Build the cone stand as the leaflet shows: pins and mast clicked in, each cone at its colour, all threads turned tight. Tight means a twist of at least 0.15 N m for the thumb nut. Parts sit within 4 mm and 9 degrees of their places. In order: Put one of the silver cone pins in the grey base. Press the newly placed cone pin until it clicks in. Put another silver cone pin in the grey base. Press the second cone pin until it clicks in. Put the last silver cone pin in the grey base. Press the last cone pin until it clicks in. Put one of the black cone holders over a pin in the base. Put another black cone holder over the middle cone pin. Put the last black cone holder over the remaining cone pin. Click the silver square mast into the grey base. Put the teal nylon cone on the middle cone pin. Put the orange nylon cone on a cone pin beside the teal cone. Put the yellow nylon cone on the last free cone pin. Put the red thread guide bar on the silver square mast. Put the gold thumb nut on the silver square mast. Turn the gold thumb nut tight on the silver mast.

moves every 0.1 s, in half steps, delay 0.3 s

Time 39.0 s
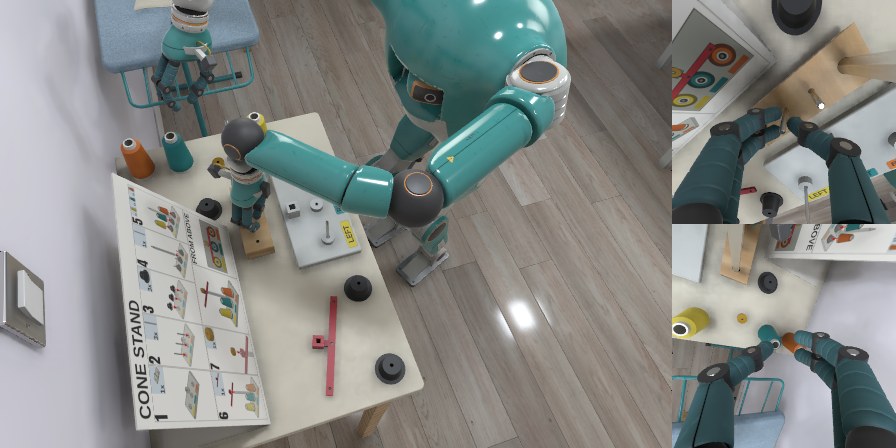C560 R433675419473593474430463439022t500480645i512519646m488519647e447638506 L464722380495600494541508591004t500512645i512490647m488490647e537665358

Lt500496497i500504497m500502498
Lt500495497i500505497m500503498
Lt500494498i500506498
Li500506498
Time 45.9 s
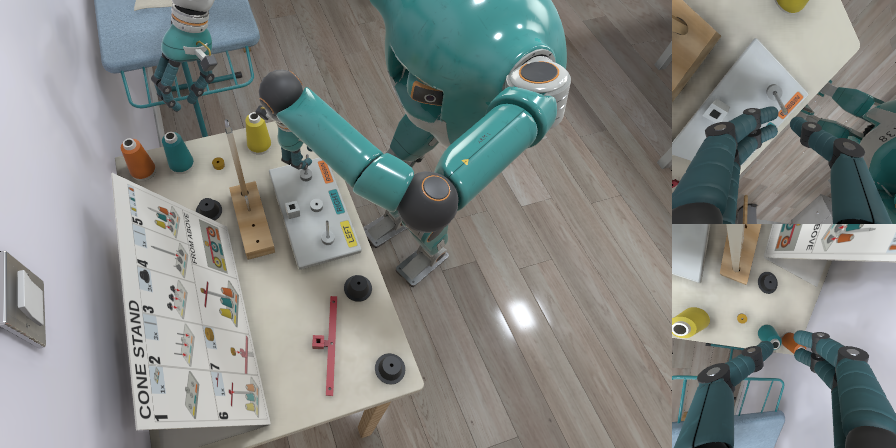C560 R433675419473593474430463439022t500480645i512519646m488519647e447639506 L491707412513596523549473583013t500516645i512486647m488486647e541661354

L495508503
L493512507
L494516506
L498520501t500501501
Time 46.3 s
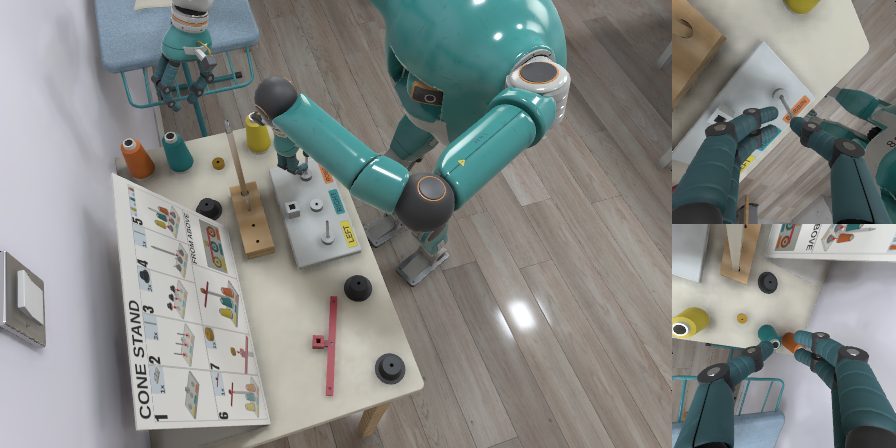C560 R433675419473593474430463439022t500480645i512519646m488519647e447639506 L488710411513597522548474584013t500515645i512486647m488486647e540662355

hold
L502512499
hold
hold
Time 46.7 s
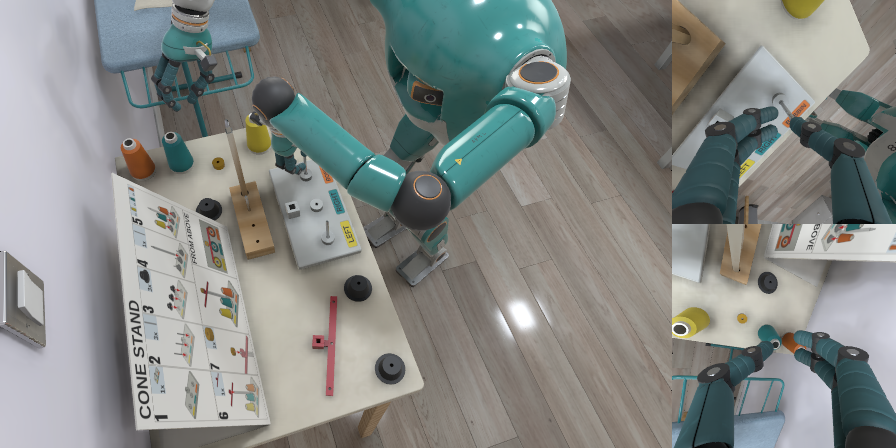C560 R433675419473593474430463439022t500480645i512519646m488519647e447639506 L487712412513596523549474583012t500515645i512486647m488486647e539663356

L503496501493500504500t500502502
L507482503486500509500
L511484510479500516500
L514494515474498519500t500499500
L516506514473498521500t500499499
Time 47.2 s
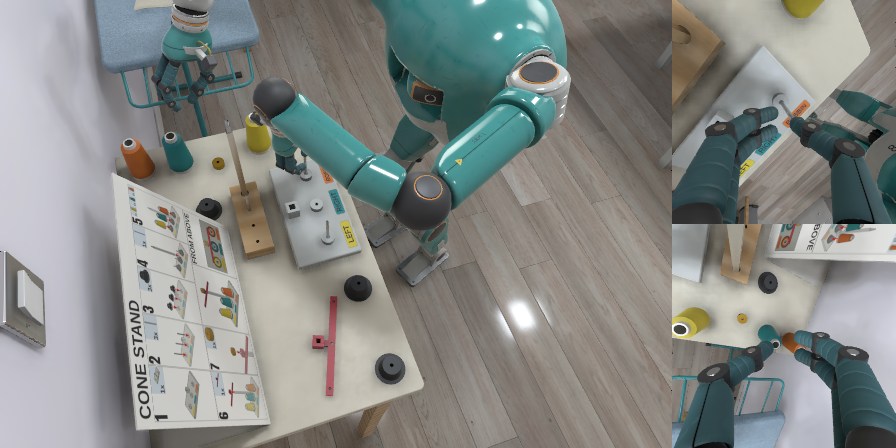C560 R433675419473593474430463439022t500480645i512519646m488519647e447639506 L487711412511597520549477584014t500516646i512486647m488486647e539661356

L512518511477500519500
L506544506488500510500
L501562502497500502500e495522503
L500546500e497518502
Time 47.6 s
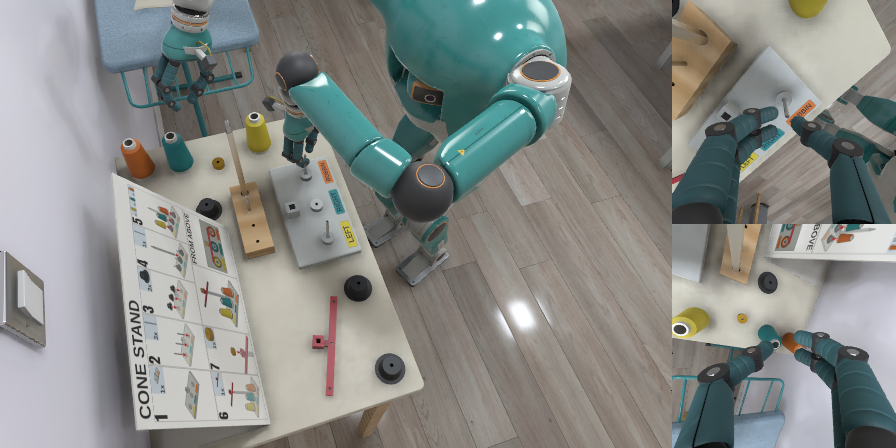C560 R433675419473593474430463439022t500480645i512519646m488519647e447639506 L490710414499600504550498587014t500516646i512486647m488486647e539657356

hold
hold
Lt500495500i500504500m500505500
Li500505500
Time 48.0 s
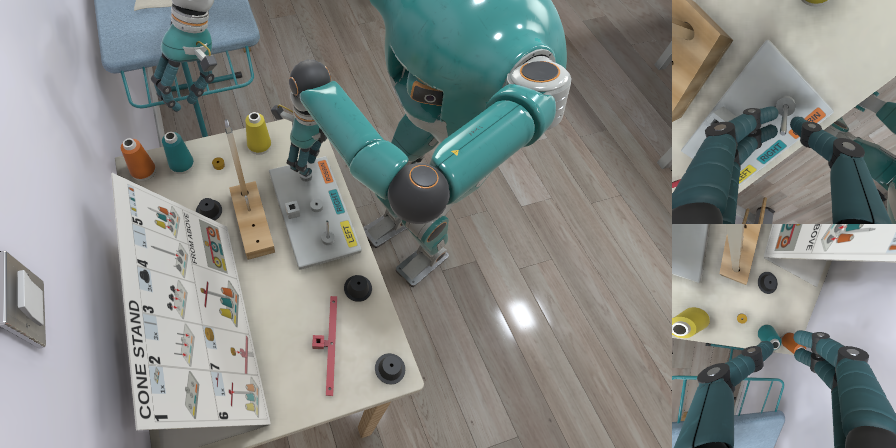C560 R433675419473593474430463439022t500480645i512519646m488519647e447639506 L490720415494600498550505587013t500516646i512486647m488486647e538660357

Lt500495500i500505500m500506500
Lt500494500i500505500m500506500
Lt500495500i500505500m500506500
Lt500495500i500505500
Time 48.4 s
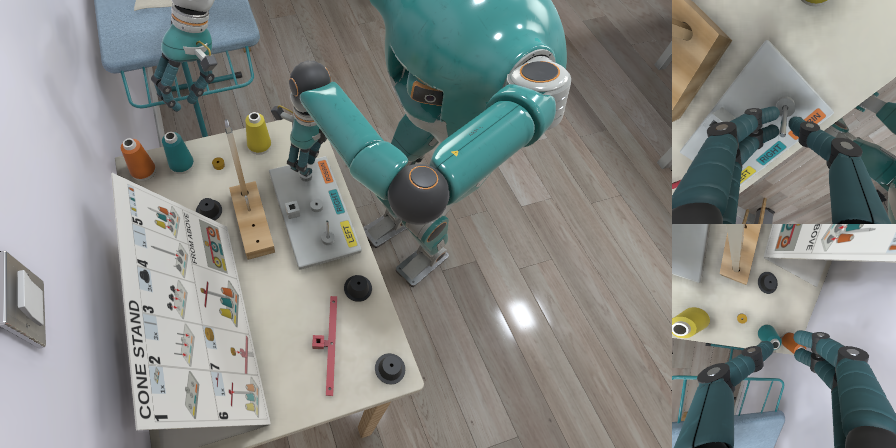C560 R433675419473593474430463439022t500480645i512519646m488519647e447639506 L490720415494600498550505587006t500512646i512489647m488489647e538660357

Lt500497499i500502499m500502499
L500498500t500495496i500504497m500503497
L500496500t500494496i500505497
L500492500t500492496i500507497m500504498
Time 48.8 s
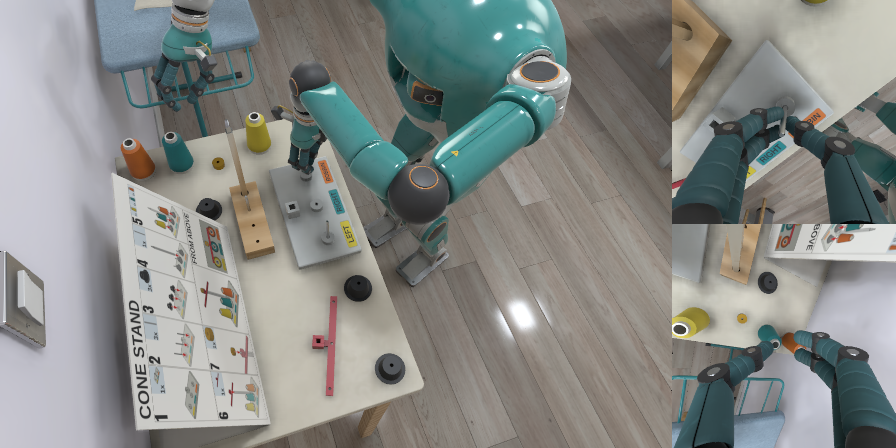C560 R433675419473593474430463439022t500480645i512519646m488519647e447639506 L490720415494600498550505587000t500508646i512492647m488495646e538660357

L500490500i500508497m500504499
hold
Li500509497
L500496500
hold
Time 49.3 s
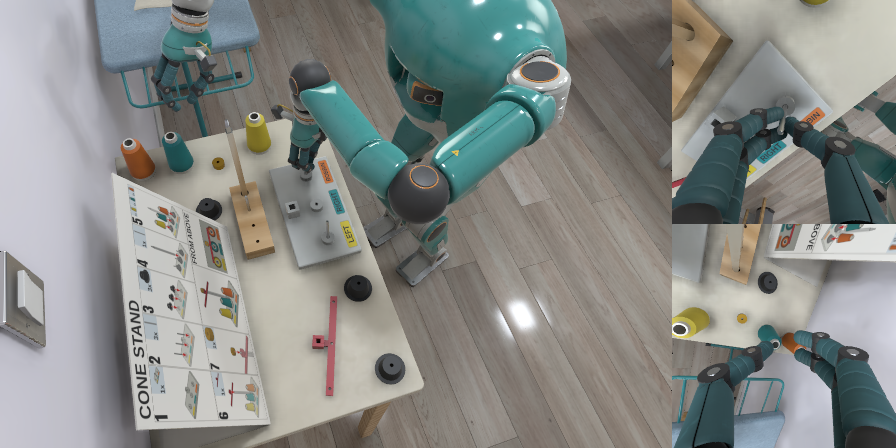C560 R433675419473593474430463439022t500480645i512519646m488519647e447639506 L491719415495600498550505587000t500507645i512492647m488497645e538660357

hold
L500500500
L500504500t500495498i500506497m500502499
Lt500498499i500502499m500501500
Lt500501500i500499500m500499500
Lt500502500i500498500m500498500
Lt500504500i500497500m500496500
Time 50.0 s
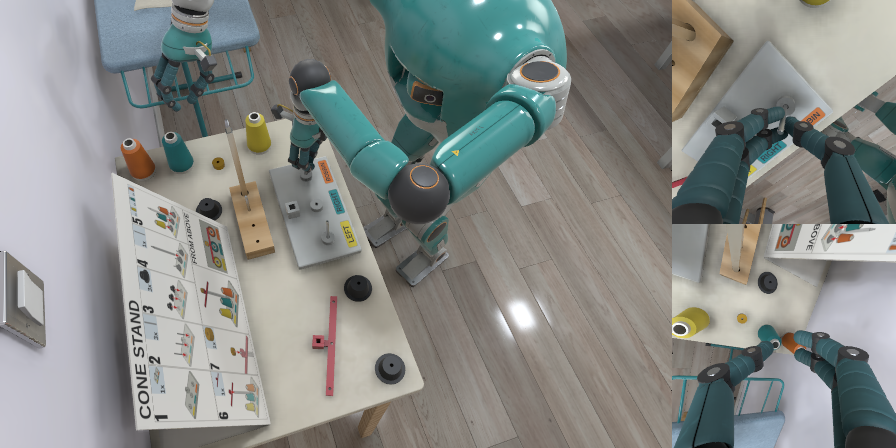C560 R433675419473593474430463439022t500480645i512519646m488519647e447639506 L490719415494600498550505587000t500507645i512493647m488498645e538660357

Lt500505500i500496500m500495500
Lt500509500i500492499m500490501
Lt500506500i500494499m500490501
hold
Li500499500
L500494500
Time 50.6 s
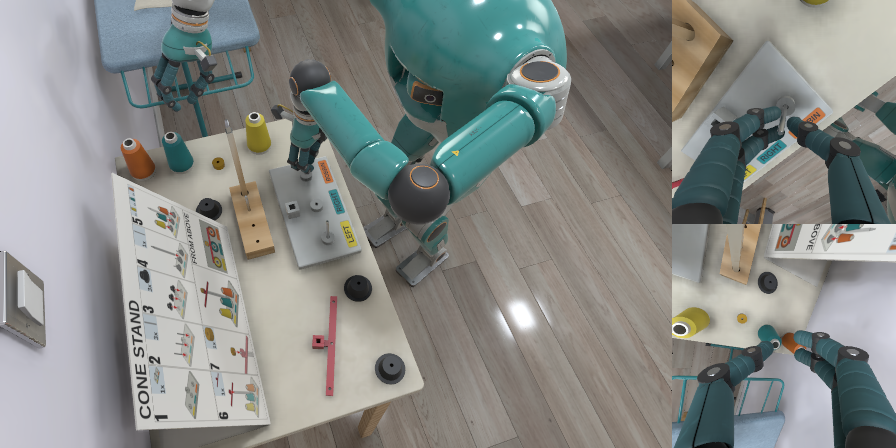C560 R433675419473593474430463439022t500480645i512519646m488519647e447639506 L490719415494600498550505587006t500513645i512488647m488493645e538660357

L501462497
L503430493498498501500m500499500
L503440486499486498500
L506466480500474496500
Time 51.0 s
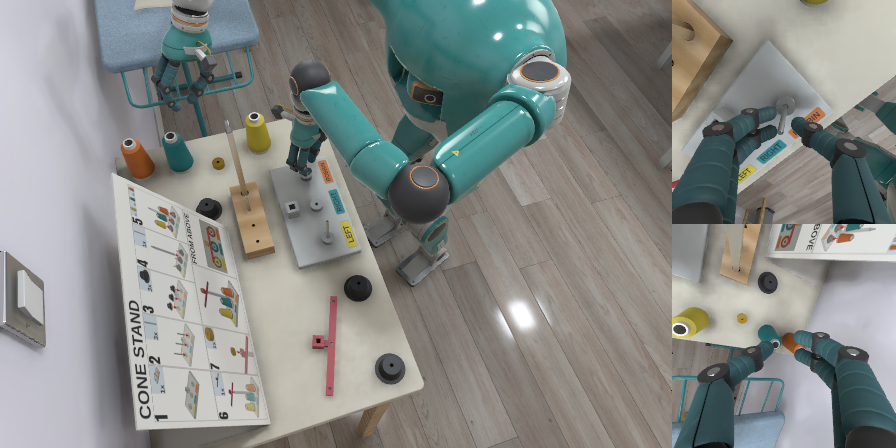C560 R433675419473593474430463439022t500480645i512519646m488519647e447639506 L491719415494600498550505587015t500517645i512484647m488485646e538660357

L506486475500466496500
L506494475500464496500
L507498474500462496500
L505500473500462496500
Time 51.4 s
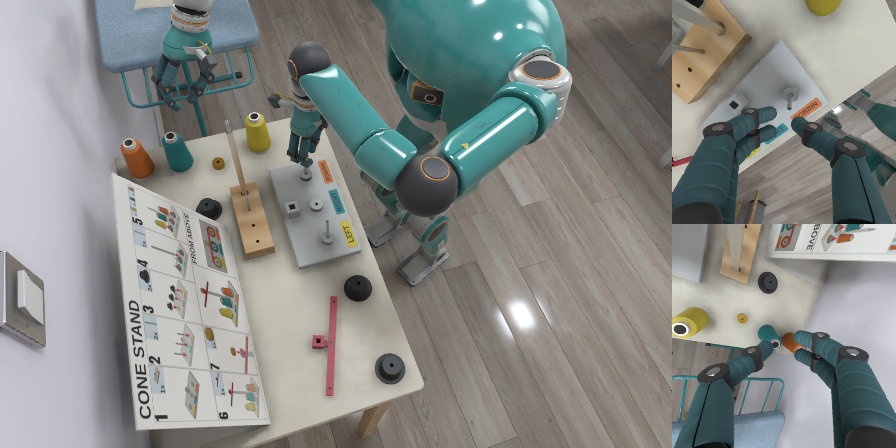C560 R433675419473593474430463439022t500480645i512519646m488519647e447639506 L491707412496600497541504591016t500517645i512484647m488484646e540653356

L500502474500464496500
L497502473498464497500
L494502475498462497500
L489502479501464497500
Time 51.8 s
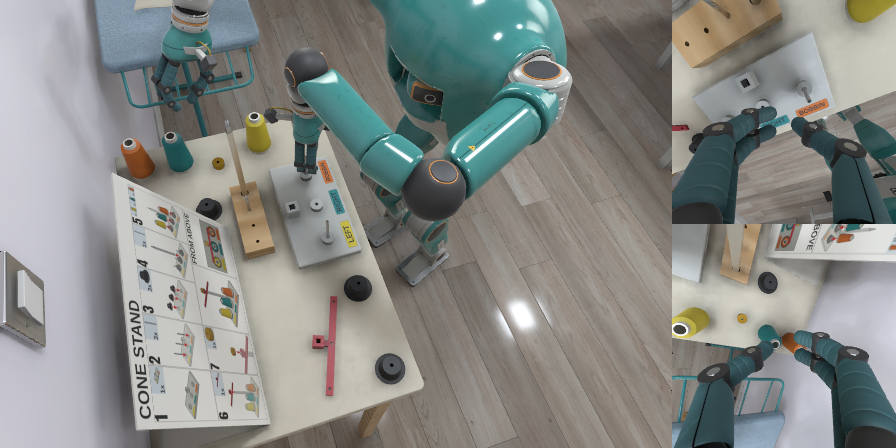C560 R433675419473593474430463439022t500480645i512519646m488519647e447639506 L493706406500600497514503599016t500517645i512484647m488484646e543652354

L484502479501464497500
L482502478500462496500
L479502482500464496500
L475502483498464497500
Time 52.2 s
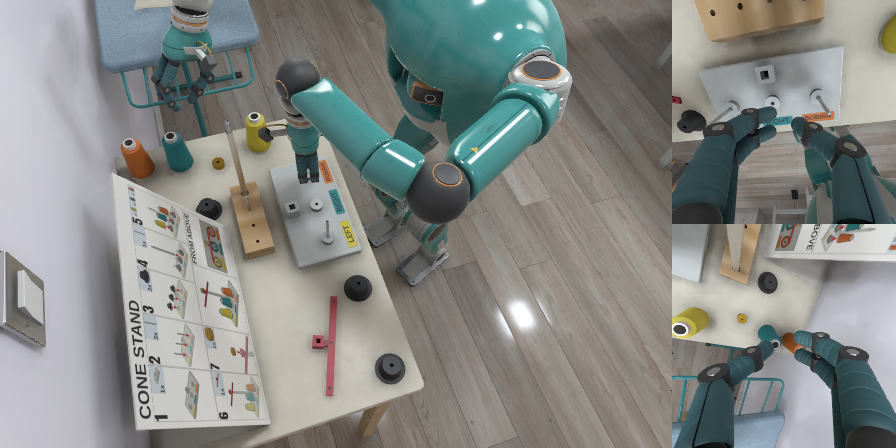C560 R433675419473593474430463439022t500480645i512519646m488519647e447639506 L492707401504600497485504599016t500517645i512484647m488484646e544653353

L474502481498464497500
L477502482501464497500e493496507
L477502482501464497500e493496507
L475502483498462497500e489496512
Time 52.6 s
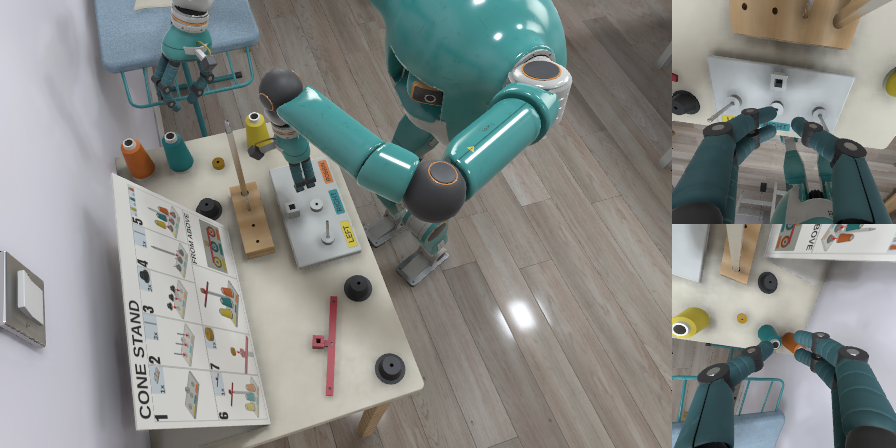C560 R433675419473593474430463439022t500480645i512519646m488519647e447639506 L487708397508600498458505591016t500517645i512484647m488484646e542653354

L475502483498462497500e490498511
L475502483501464497500
L476506484500464496500
L476504484500464496500
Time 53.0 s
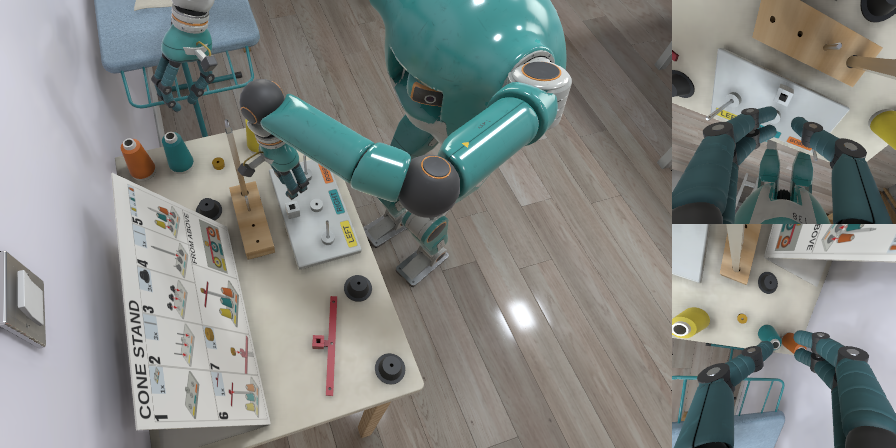C560 R433675419473593474430463439022t500480645i512519646m488519647e447639506 L482708392512599501434507575016t500517645i512484647m488484646e540652356

L475502487500464496500
L476502492498462497500
L475500494499462498500
L475500497501464497500
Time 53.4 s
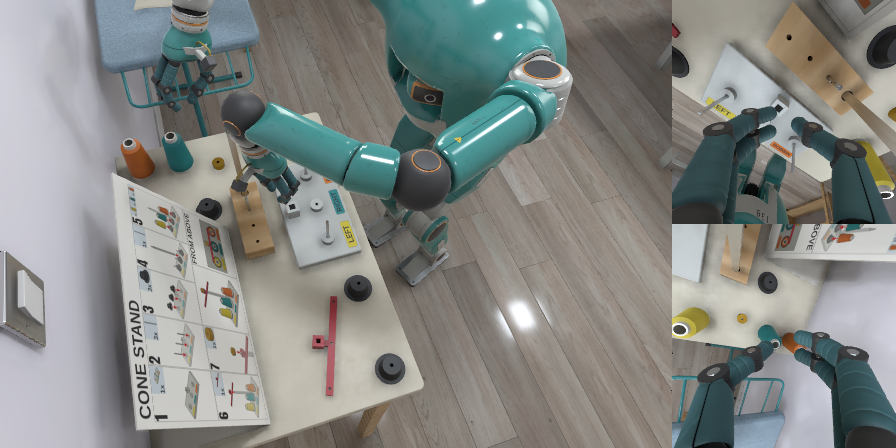C560 R433675419473593474430463439022t500480645i512519646m488519647e447639506 L476709389514599505416509554016t500517645i512484647m488484646e537653359

L475502497500464496500
L474502500498464497500
L475500502499464498500
L475500506501464497500
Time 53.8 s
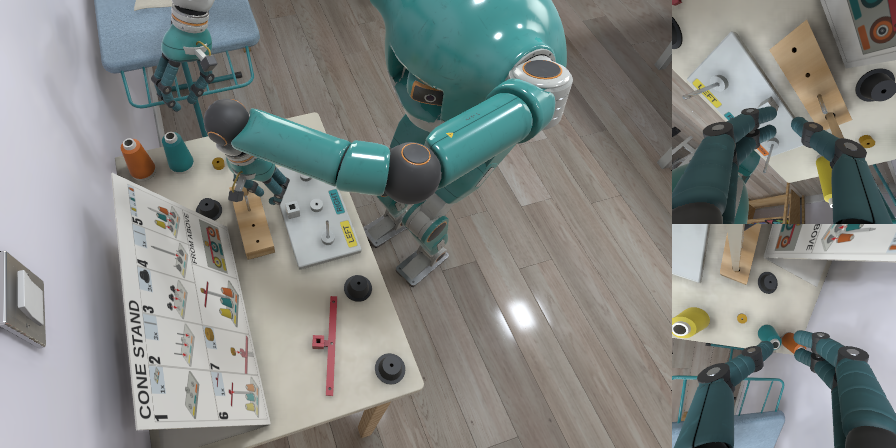C560 R433675419473593474430463439022t500480645i512519646m488519647e447639506 L471709387515598509405512528016t500517645i512484647m488484646e534654363

L475502509500464496500
L475502509498462497500
L474502512498462497500
L477500512501466497500
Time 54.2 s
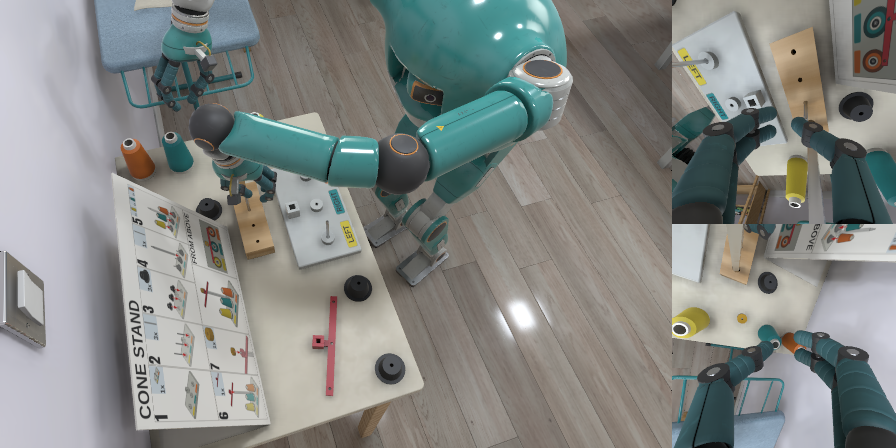C560 R433675419473593474430463439022t500480645i512519646m488519647e447639506 L465709388515598514401515500016t500517645i512484647m488484646e530655368

L486500509501480497500
L495500503500494500500
hold
hold
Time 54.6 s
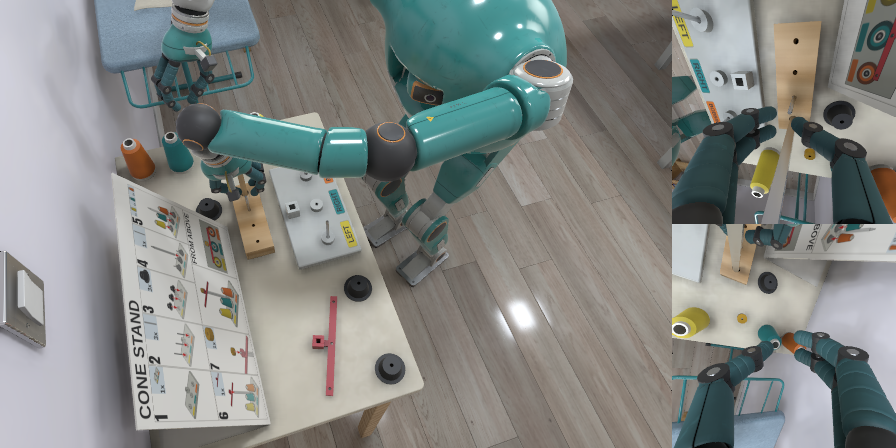C560 R433675419473593474430463439022t500480645i512519646m488519647e447639506 L460710390514598517406518473016t500517645i512484647m488484646e526655374

L500526500
L500552500498500501500
L500558500
L500546500
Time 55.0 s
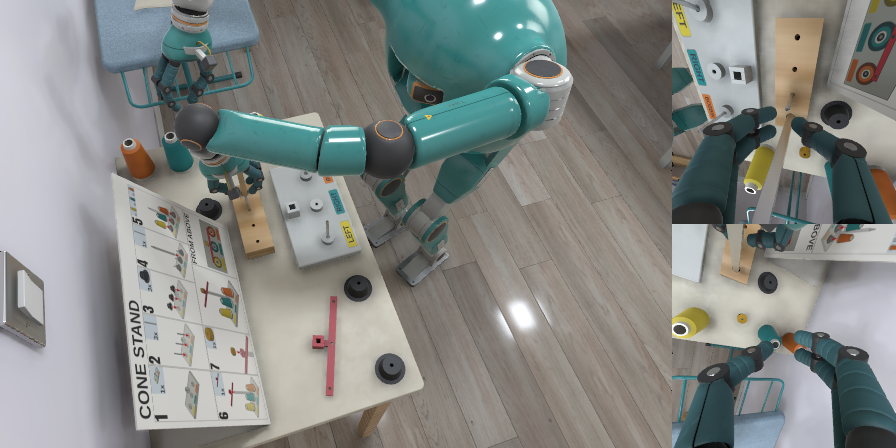C560 R433675419473593474430463439022t500480645i512519646m488519647e447639506 L459710391514598518406518470016t500517645i512484647m488484646e525655375

L501526502
L500508500
hold
Lt500496500i500504500m500503500
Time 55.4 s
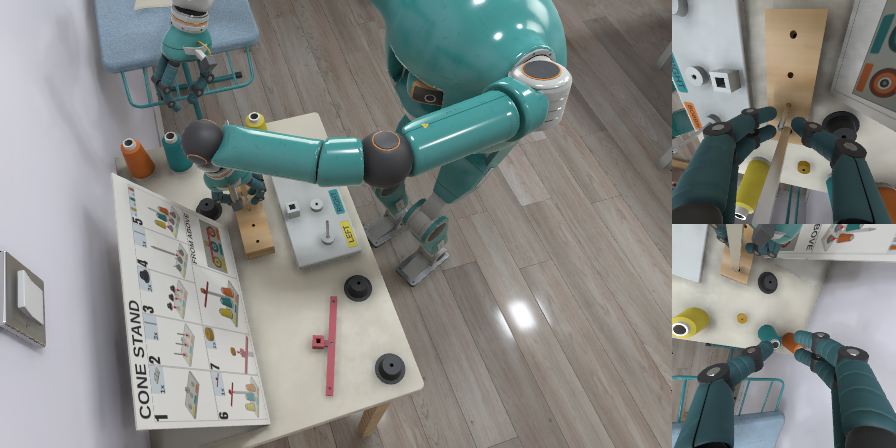C560 R433675419473593474430463439022t500480645i512519646m488519647e447639506 L459721391513598517406518470016t500517645i512484647m488484646e525661374

Li500505500m500504500
Lt500496500i500505500
Lt500496500i500505500m500504500
Lt500496500i500505500m500504500
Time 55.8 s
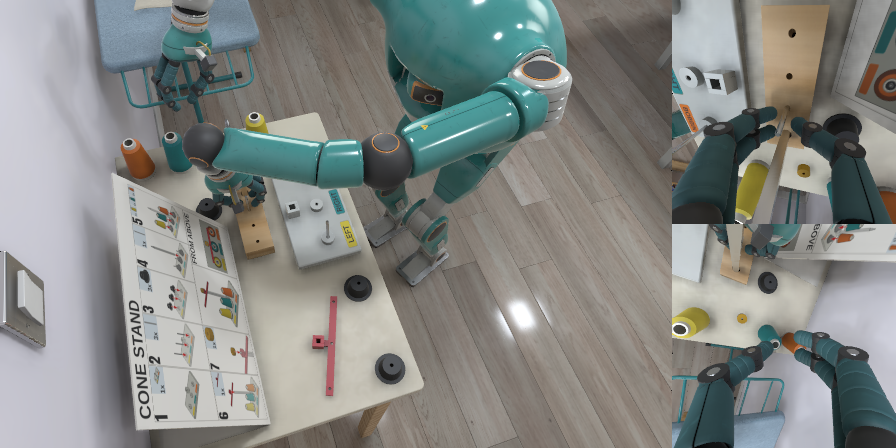C560 R433675419473593474430463439022t500480645i512519646m488519647e447639506 L459722391513598517406518470013t500515645i512485647m488485646e525662374

Lt500496500i500505500m500504500
Lt500496500i500505500m500504500
Lt500498500i500502500m500504500
Lt500501500i500500499m500504500
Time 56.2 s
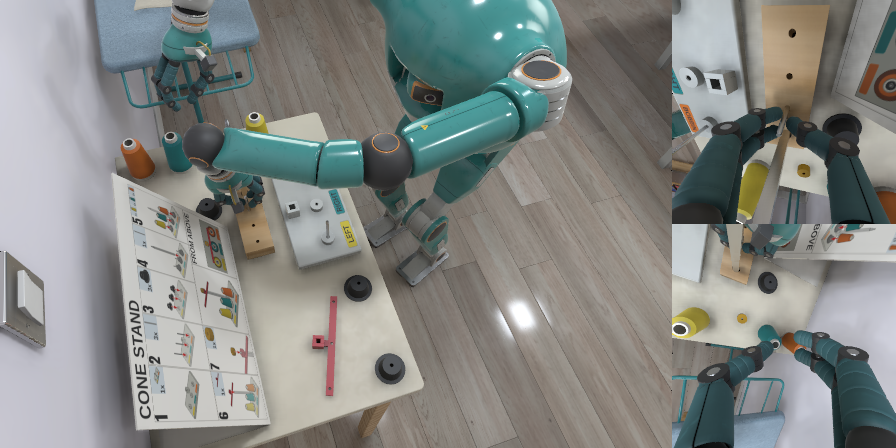C560 R433675419473593474430463439022t500480645i512519646m488519647e447639506 L459722391513598517406518470003t500510645i512491647m488490646e525662374

Lt500498499i500503499m500500499
Lt500494498i500506498m500502499
Lt500492497i500507498
Lm500502499
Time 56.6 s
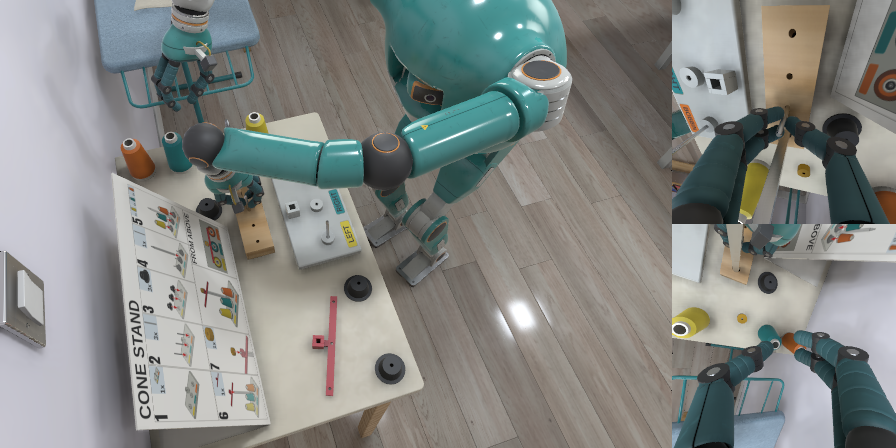C560 R433675419473593474430463439022t500480645i512519646m488519647e447639506 L459722391513598517406518470000t500510646i512492647m488494646e525662374

Li500508497m500502499
hold
hold
L501466502
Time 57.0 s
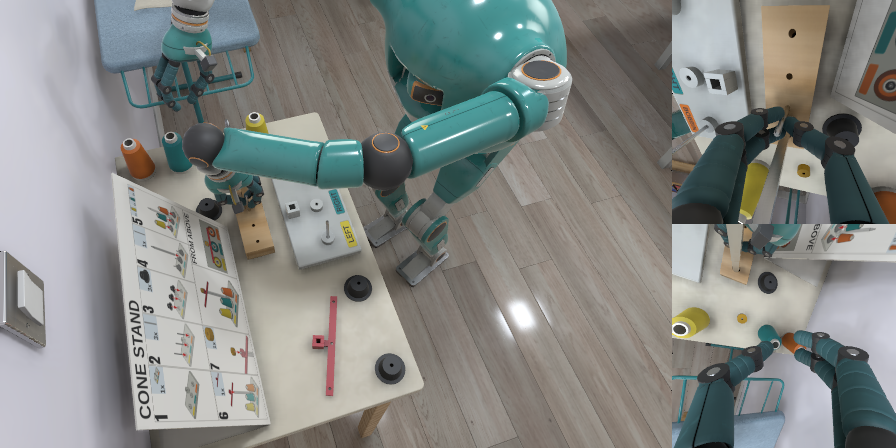C560 R433675419473593474430463439022t500480645i512519646m488519647e447639506 L459722391513598517406518470000t500507645i512492647m488495645e525662374

L503432501
L510414501500502500500
L524416504
L546428506500502500500
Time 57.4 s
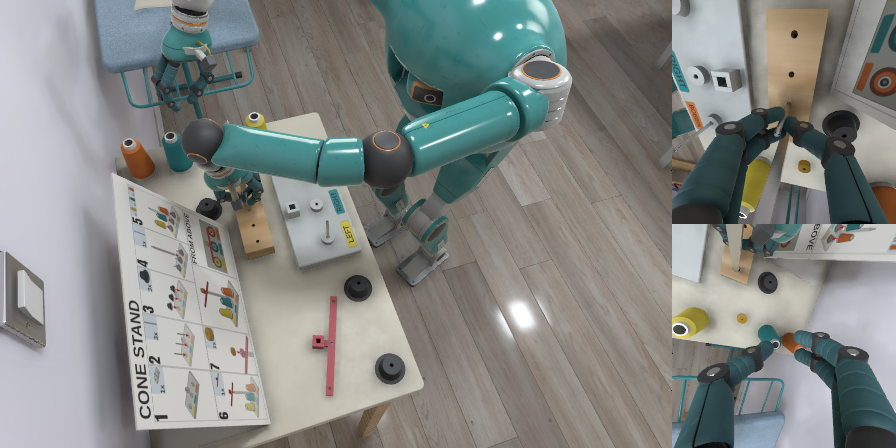C560 R433675419473593474430463439022t500480645i512519646m488519647e447639506 L459717391513598517406518470000t500507645i512493647m488496645e526660373

L566448508500504500500
L582472510
L588494513501504497500
L591508514501504497500
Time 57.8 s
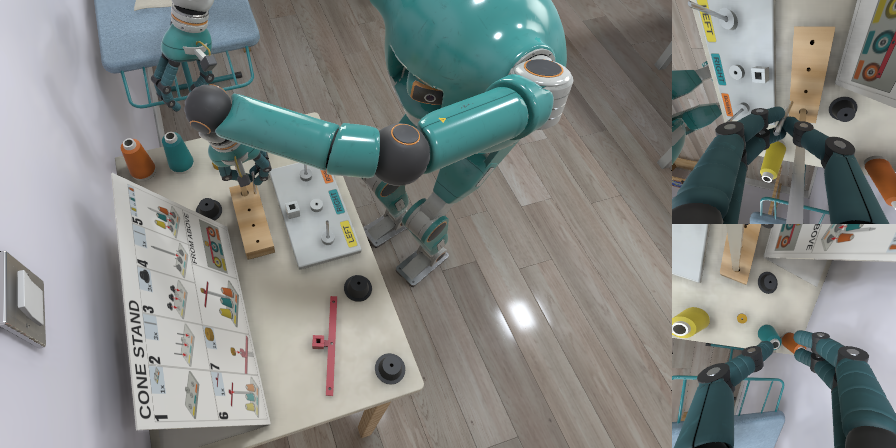C560 R433675419473593474430463439022t500480645i512519646m488519647e447639506 L467700392513598516406517471000t500507645i512493647m488496645e530650368

L588520513502504499500
L570546510502504499500
L549568507e528528473
L527568505502502499500t500496498e515528483
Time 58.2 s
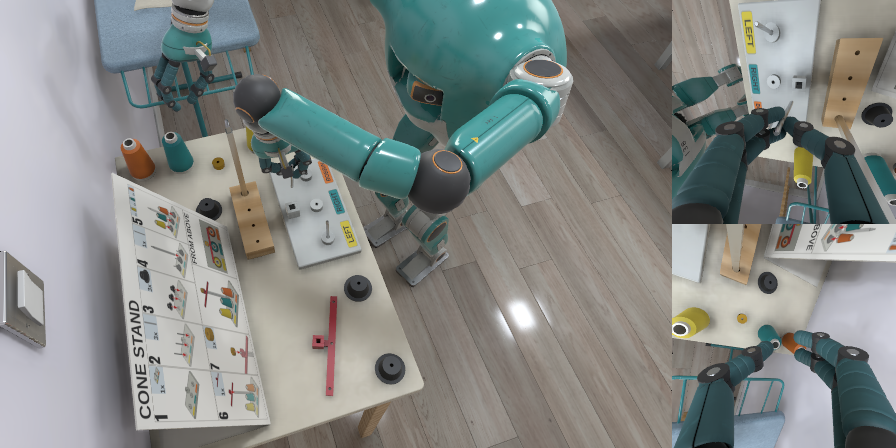C560 R433675419473593474430463439022t500480645i512519646m488519647e447639506 L486699395514598516405517474000t500507645i512493647m488496645e543648355

L511554503e506524491
L503530501
Li500507497
L500502500
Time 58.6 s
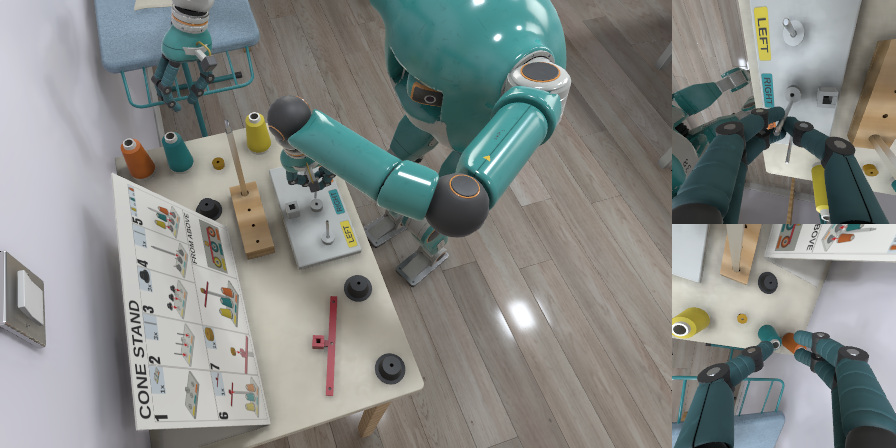C560 R433675419473593474430463439022t500480645i512519646m488519647e447639506 L495712396514598516405518476000t500507645i512493647m488496645e550653348

hold
Lt500498500i500505498m500499501
L502502499
L501504497
Lt500497499
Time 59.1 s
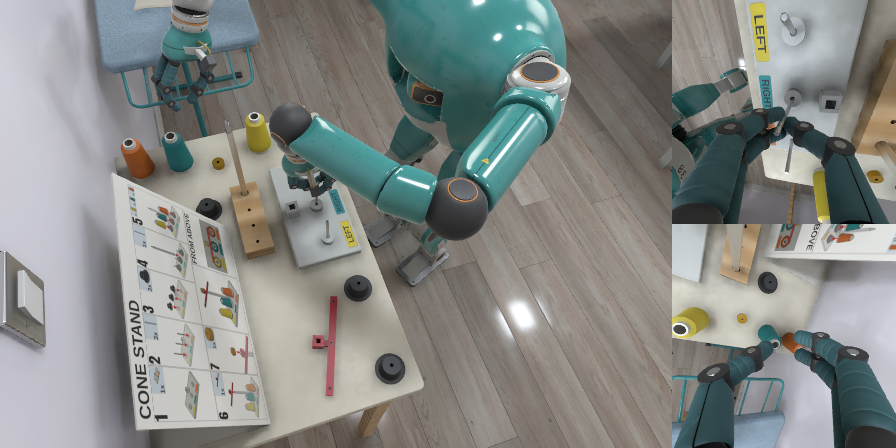C560 R433675419473593474430463439022t500480645i512519646m488519647e447639506 L496714396514598516405518476000t500507645i512493647m488496645e550655347

hold
hold
L498502501499500498500
L495504503497500499500
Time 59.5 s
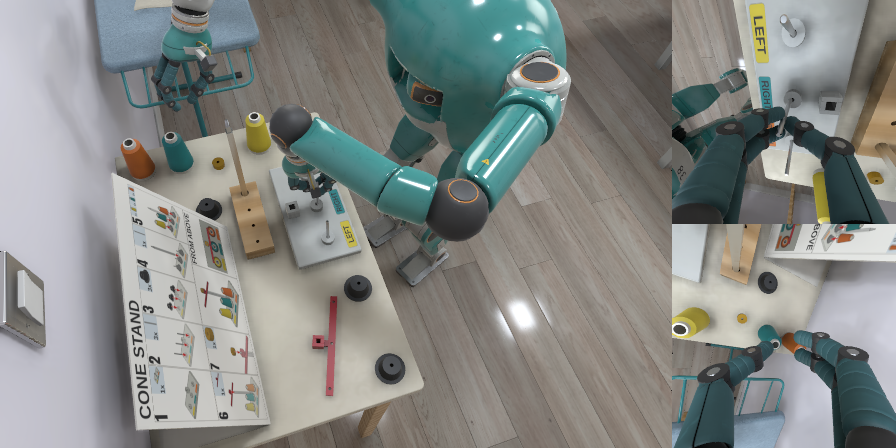C560 R433675419473593474430463439022t500480645i512519646m488519647e447639506 L496715396514598516405518476000t500508646i512493647m488495646e550655347

L493506504497500499500
L497508502
L500510500
L500512500
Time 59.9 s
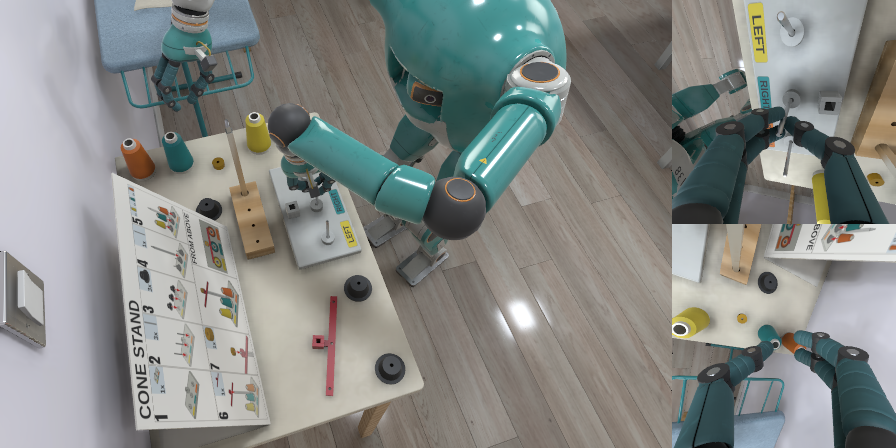C560 R433675419473593474430463439022t500480645i512519646m488519647e447639506 L495715396515598515405518476000t500508646i512493647m488495646e550655348

L501512502
L500512500
L500510500
L500498500t500496498i500506497
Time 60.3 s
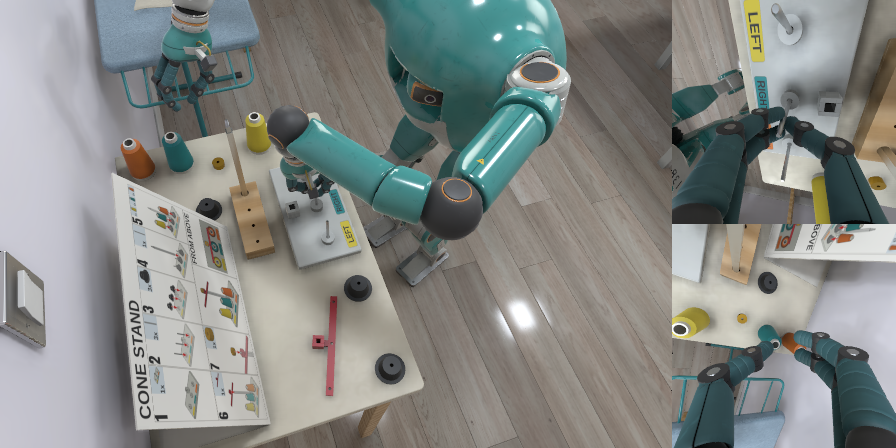C560 R433675419473593474430463439022t500480645i512519646m488519647e447639506 L495717397515598515405518476000t500508646i512493647m488495646e549656348

hold
Li500506498
hold
hold
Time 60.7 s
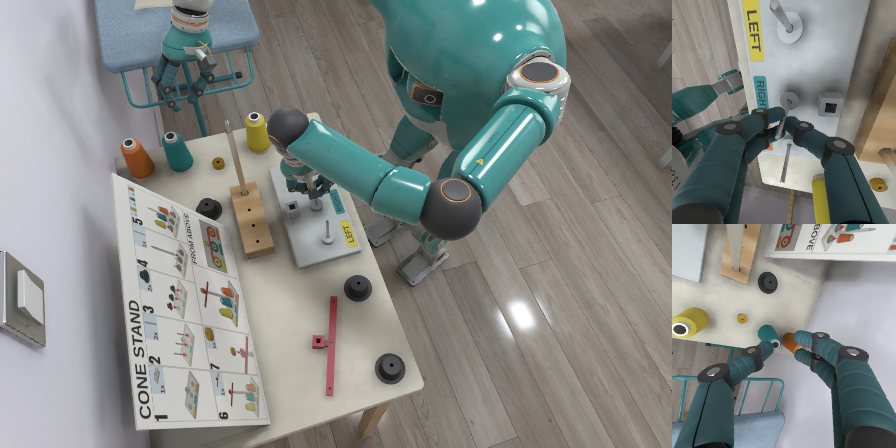C560 R433675419473593474430463439022t500480645i512519646m488519647e447639506 L495718397515598515405518476000t500508646i512493647m488495646e549657348

hold
L499498503t500497499i500505498
L498498508t500498499i500504498
Lt500499500i500501500
Lt500501500i500499500m500499500
Lt500502500i500498500m500497500
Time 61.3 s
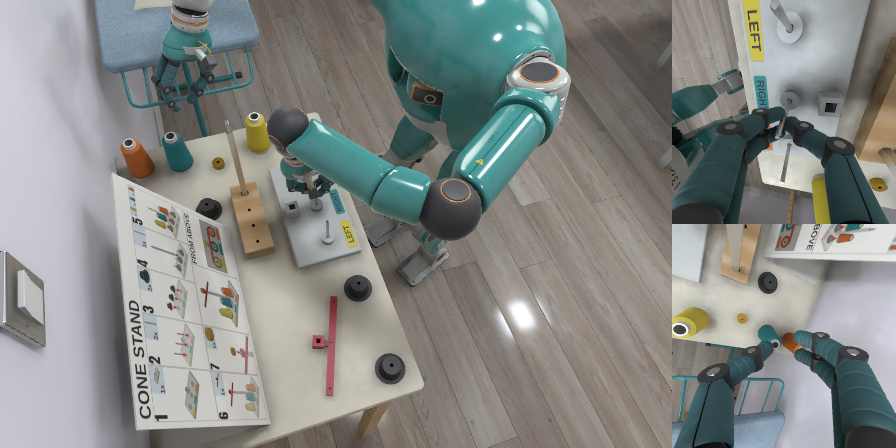C560 R433675419473593474430463439022t500480645i512519646m488519647e447639506 L495718397515598515405518476000t500508646i512493647m488495646e548657348

Lt500503499i500496499m500496500
Lt500504499i500496499m500495500
Lt500505500i500493500m500494501
Li500495500m500495501
Li500497500
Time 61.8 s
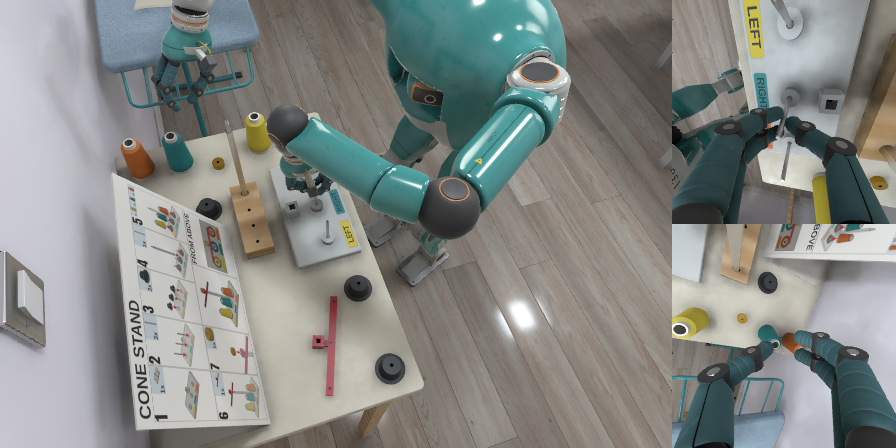C560 R433675419473593474430463439022t500480645i512519646m488519647e447639506 L495718398515598515405518476003t500511646i512490647m488492646e548656349

Lm500498500
L500498500499500503500
L501482502495500510500m500499500
L504462502489500521500
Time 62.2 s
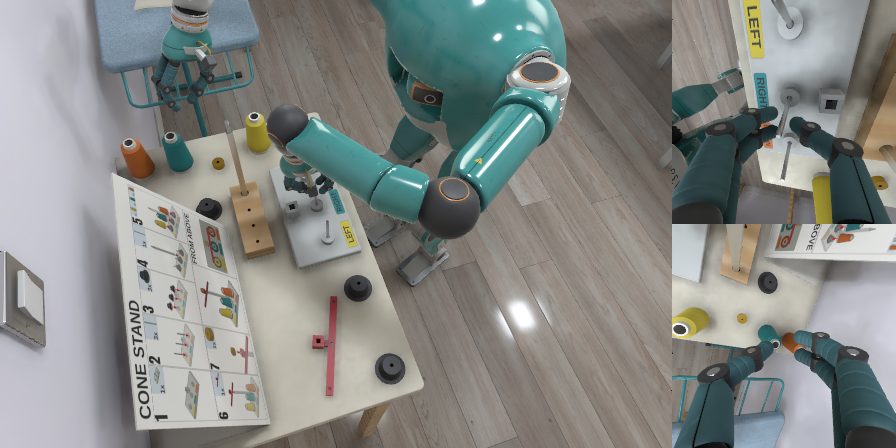C560 R433675419473593474430463439022t500480645i512519646m488519647e447639506 L495718398515598515405518476012t500515646i512485647m488487647e548656349

L505454504485500526500
L506458506485498526500
L508474505485498526500
L511490503487500527500
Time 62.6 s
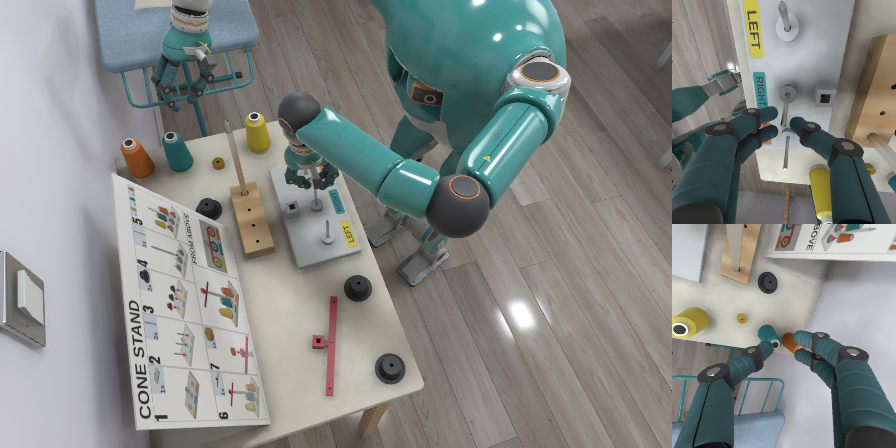C560 R433675419473593474430463439022t500480645i512519646m488519647e447639506 L495712398504599509403506475013t500515646i512485647m488486646e550653348

L514496503485500526500
L512498504487498525500
L507500503492500514500
L503500501498500504500
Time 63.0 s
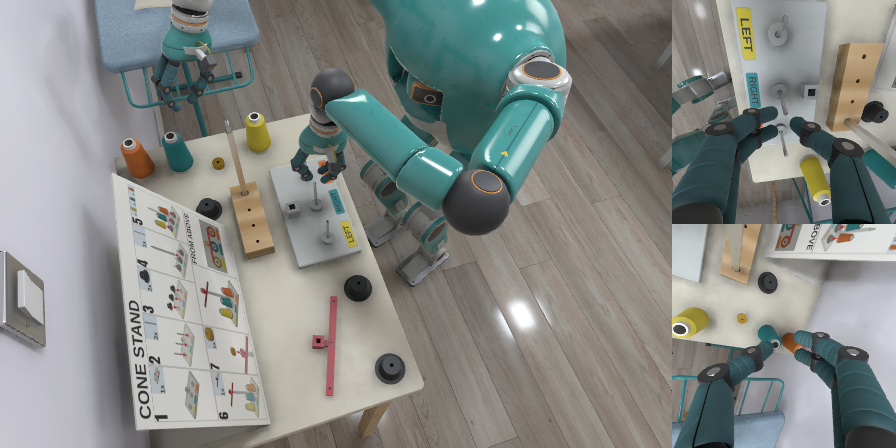C560 R433675419473593474430463439022t500480645i512519646m488519647e447639506 L497707399481598497405481475013t500515646i512485647m488486646e556647345

hold
hold
L505514497
L508524495
